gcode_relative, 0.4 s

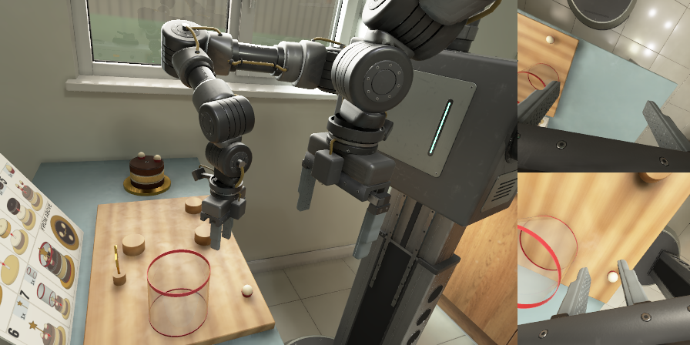R 413 -164 153, 0 0 -100, -84 -54 0, 37. L 381 99 362, 0 0 -100, 0 100 0, 110. Base. Camera 695 352 615, -52 -74 -43, -84 52 12

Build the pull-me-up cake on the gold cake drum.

T1 G91 G1 X-38.8 Y53.6 Z-40.1 A0.0 B-0.2 C13.4 S36.9
